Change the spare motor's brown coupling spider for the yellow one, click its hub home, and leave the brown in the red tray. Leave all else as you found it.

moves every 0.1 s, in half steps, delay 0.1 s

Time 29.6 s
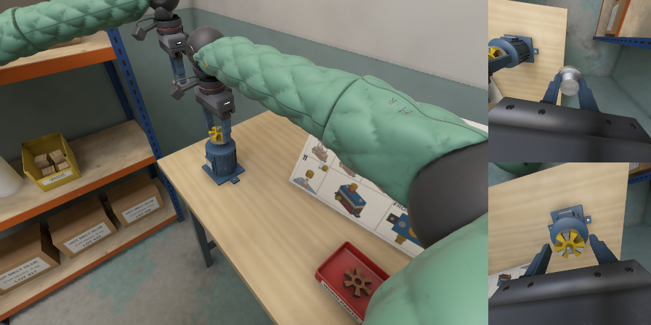C543 R478594379500600500437500578073e547538272 L448575419500600500448500585033e326543393

R502430487 L500496494
R510436471 L507496486
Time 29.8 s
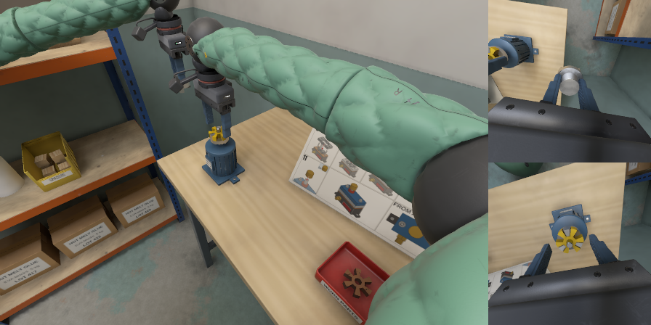C543 R478588379500600500437500578073e548534271 L448575419500600500448500585033e326543393

R520452449 L516496476
R532470423 L532496454
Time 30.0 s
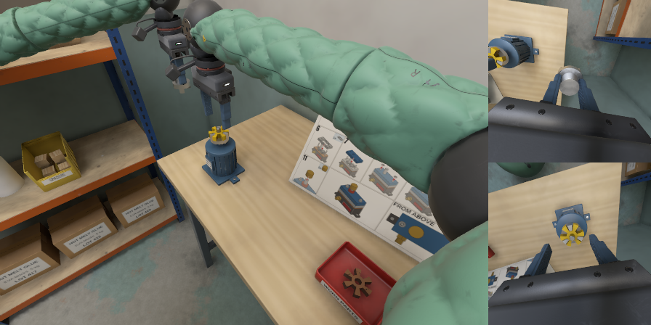C543 R480582375500600500437500578073e551531268 L449575418500600500448500585033e328542393

R539482407 L547498434
R542488398 L558500420500502500500
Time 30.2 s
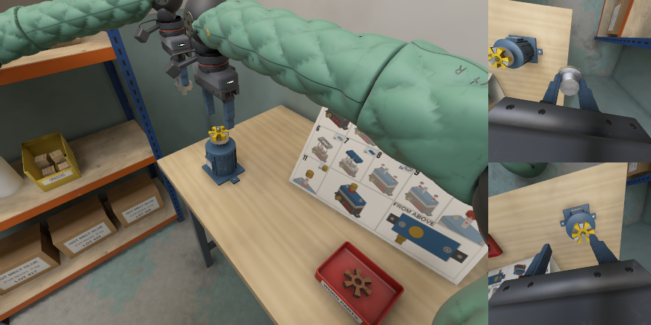C543 R484580366500600500437500578073e558530260 L453575412500600500448500585033e331541395

R543488396 L563500413
R541490397 L563500410
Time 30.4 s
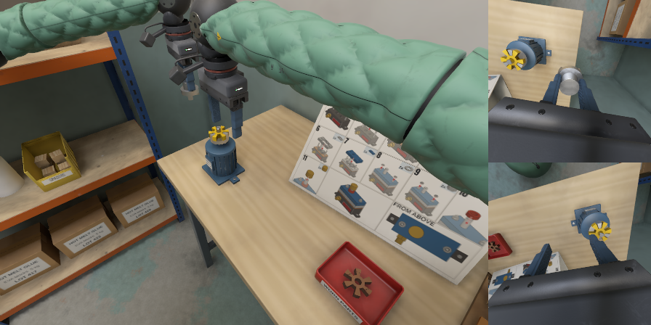C543 R488579356500600501437500578073e565530251 L460576404500600501448499586033e337538398

R540490398 L561500411499502498500e568466524
R539490404 L560500416
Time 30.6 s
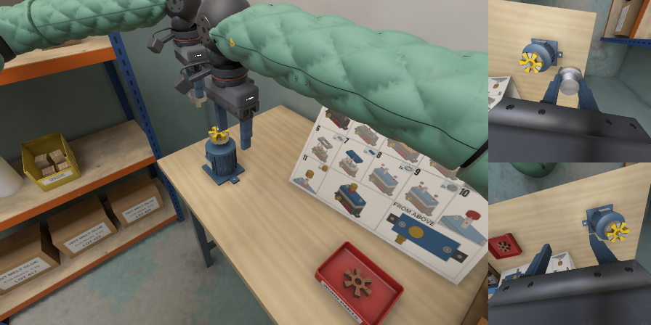C543 R493578345500600501437500578073e571530242 L466576394500600500448500586033e343535401

R534490413 L555502422
R525492437 L541518440
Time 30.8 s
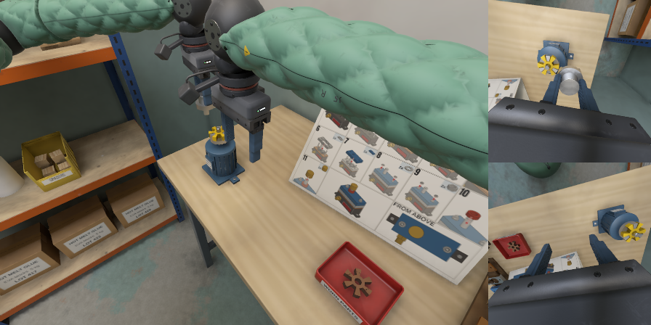C543 R496577337500600501437500578073e574530238 L472576388500600500449500586033e347533402

R513496463 L524530464
R503496485 L510532484
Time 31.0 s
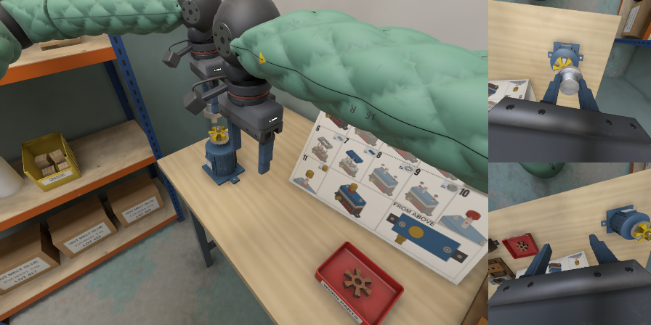C543 R500576329500600501437500578073e578530230 L477579380500600500449500586033e354531404

R500496494 L502526493499502498500
L499512496
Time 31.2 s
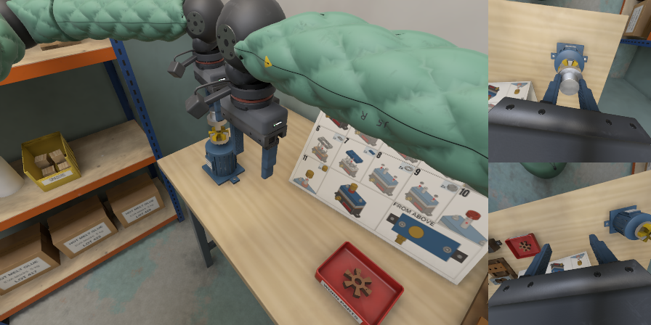C543 R500576328500600500437500578073e578530230 L478583379500600500449500586033e354531404

hold
hold
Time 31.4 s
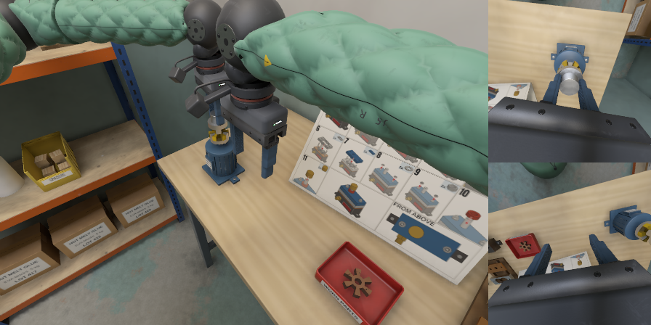C543 R500576329500600500437500578073e578530230 L478585379501600499450501586033e354531404

R499498496
L499496498
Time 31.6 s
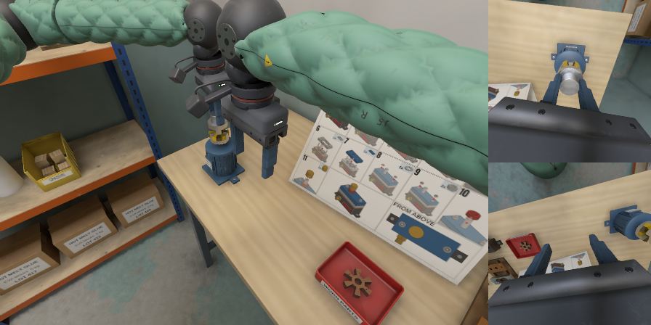C543 R501576328500600500437500578073e578530229 L478585379501600499450501586033e354531404

L499502498
L499506498
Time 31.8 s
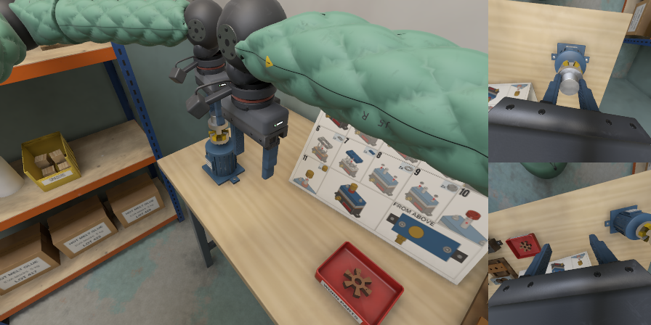C543 R501576328500600500437500578073e578530229 L478585379501600499450501586033e354532404

L500510497
L500510497
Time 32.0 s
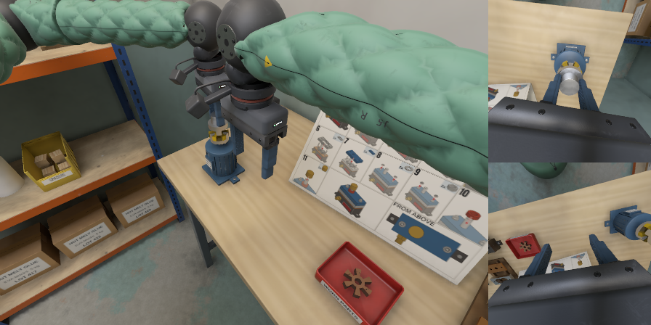C543 R500576328500600500437500578073e578530230 L478586379501600499450501586033e354532404

L499512496
L499510496
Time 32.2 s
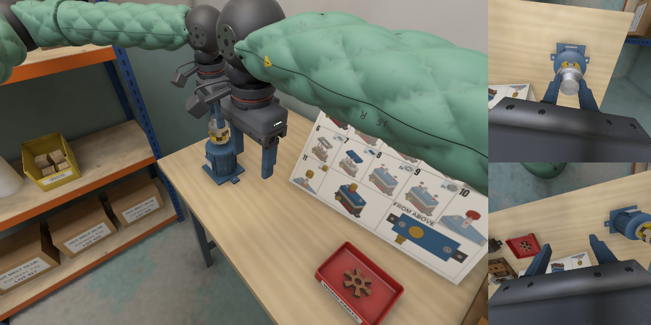C543 R500576328500600500437500578073e578530229 L478587379501600499450501586033e354532404

hold
hold
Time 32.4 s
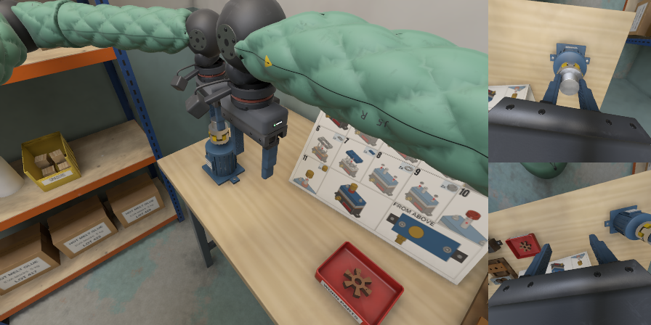C543 R500576328500600500437500578073e578530229 L478589379501600500450501586033e354533404

hold
L500504497
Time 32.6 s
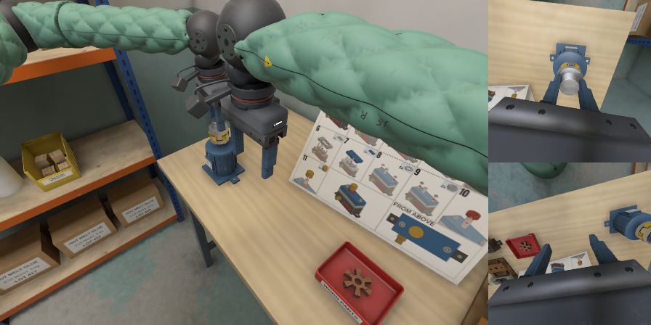C543 R500576328500600500437500578073e578530229 L478589379501600499450501586033e354533404

L500510497
L499518496
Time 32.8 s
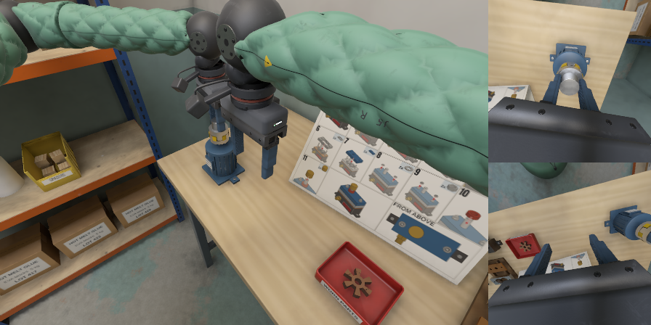C543 R500576328500600500437500578073e578530229 L478590379501600500450500586033e355533404

L499530496
L500538497
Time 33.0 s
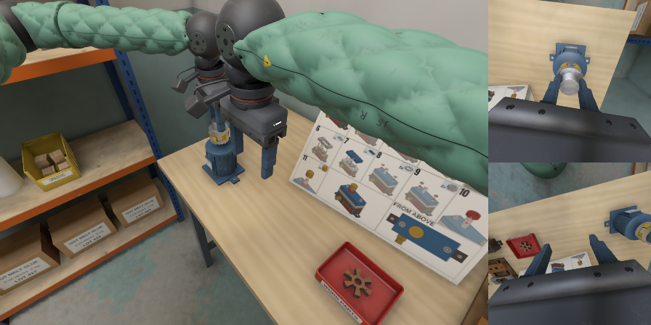C543 R500576328500600500437500578073e578530230 L478590379501600501450500586033e355533404

L499542496
L499540496498498501500
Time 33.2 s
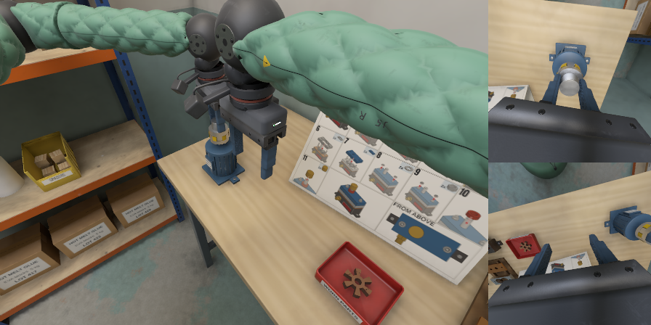C543 R500576328500600500437500578073e578530230 L478590379501600500450500586033e355533404

L499538496
L499528496
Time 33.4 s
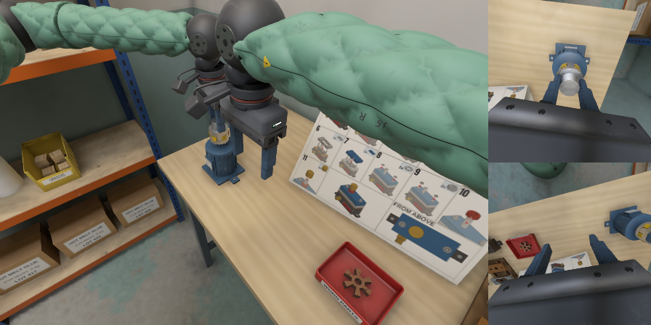C543 R500576328500600500437500578073e578531230 L478590379500600500450500586033e355533404

L499514496e506496500
L499502496
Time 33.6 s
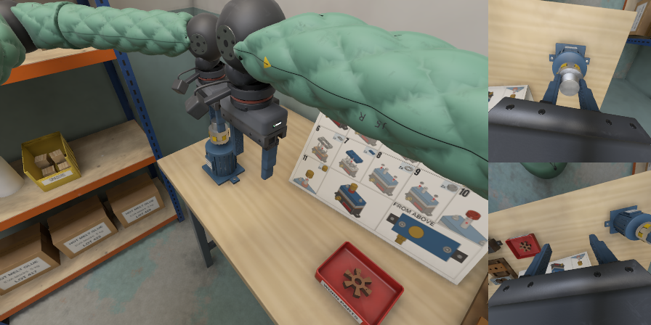C543 R500577328500600500437500578073e578531230 L478590379500600500449500586033e355533404

L499492496
L499488496
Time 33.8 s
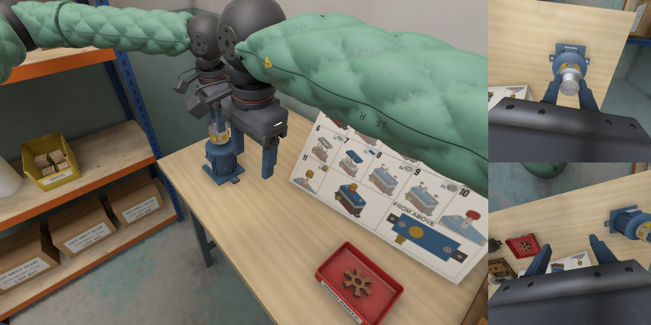C543 R501577329500600500437500578073e578531230 L478590379500600500449500586033e355532404

hold
hold
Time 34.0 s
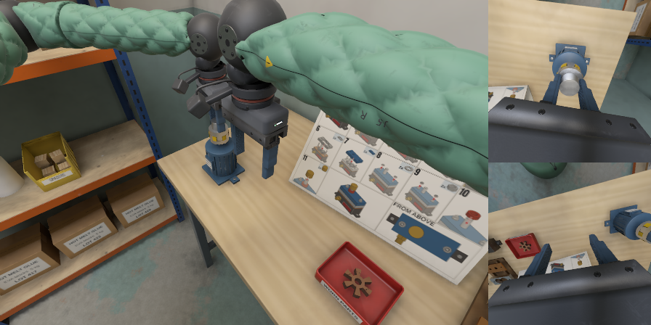C543 R501576329500600500437500578073e578530230 L478590379500600500449500586033e355532404

hold
L499488496499500498511
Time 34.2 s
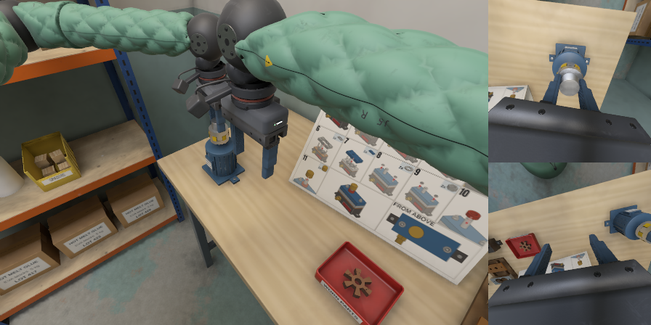C543 R501576328500600500437500578073e578530229 L478590379500600500449500586033e355532404

hold
hold
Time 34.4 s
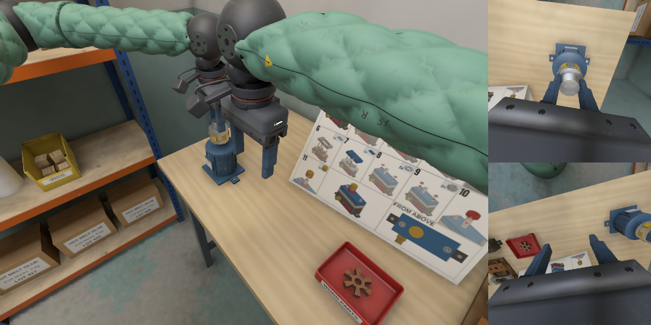C543 R501576328500600500437500578073e578530229 L478590379500600500449500586042e355532404

L500496497
L502498499500500500531
